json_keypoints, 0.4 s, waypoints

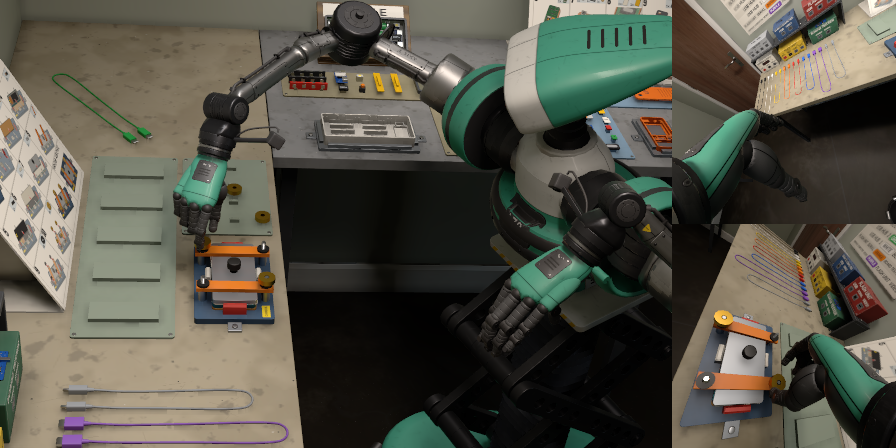R 620 -248 79, 0 0 -100, 72 69 0, 25, tips 15 19 125, 15 75 125, 6 43 74, -10 41 66, -22 39 60. L 399 327 258, 0 -1 -100, -100 1 0, 96, tips 15 12 123, 21 -106 124, 4 -106 125, -13 -107 122, -28 -104 102. Base. Camera 1270 1199 1247, -43 -69 -58, -88 47 10
{"right": {"points": [620.5, -248.1, 198.7, 604.3, -263.8, 78.7, 636.6, -232.9, 78.6], "thumb": [15.2, 19.3, 124.5], "index": [15.2, 74.5, 125.4], "middle": [5.9, 43.2, 74.5], "ring": [-10.1, 40.6, 65.7], "little": [-21.6, 38.8, 59.6]}, "left": {"points": [398.9, 328.9, 377.6, 340.8, 327.7, 257.6, 456.8, 326.8, 257.5], "thumb": [15.1, 12.0, 123.1], "index": [21.1, -105.7, 124.2], "middle": [4.0, -106.2, 125.3], "ring": [-12.5, -106.9, 121.6], "little": [-28.1, -104.4, 102.2]}, "base": [0.0, 0.0, 0.000]}

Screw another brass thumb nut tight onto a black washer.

{"right": {"points": [625.0, -260.6, 201.3, 617.2, -281.8, 81.4, 632.9, -239.9, 81.3], "thumb": [15.5, 19.4, 124.5], "index": [15.1, 74.5, 125.4], "middle": [5.7, 44.0, 74.5], "ring": [-10.3, 40.7, 66.1], "little": [-21.1, 38.9, 59.1]}, "left": {"points": [399.0, 328.9, 377.5, 340.9, 327.7, 257.6, 456.9, 326.8, 257.5]}}
